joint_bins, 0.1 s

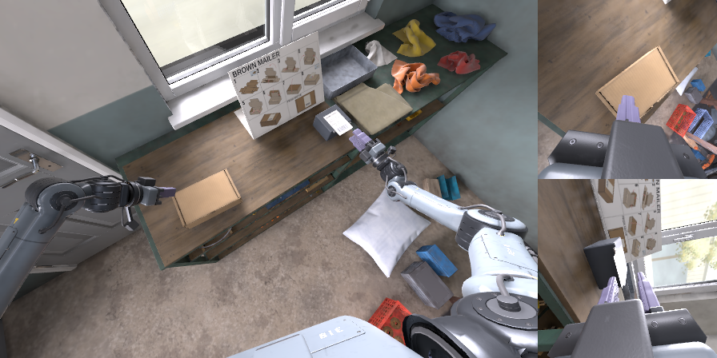R joints 17 54 -63 56 42 27 -12, 566 -497 109, 96 28 -7, 7 2 100, 36. L joints 47 57 -56 100 -65 -8 87, 505 243 180, 21 -42 -88, -57 -79 24, 0. Torso joints 575. Base. Head -17 69. Camera 214 -16 832, 35 -10 -93, -29 -96 0

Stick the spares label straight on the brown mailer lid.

127 130 129 131 127 127 127 98 129 128 128 128 127 128 129 1 121 128 128 128 128 128
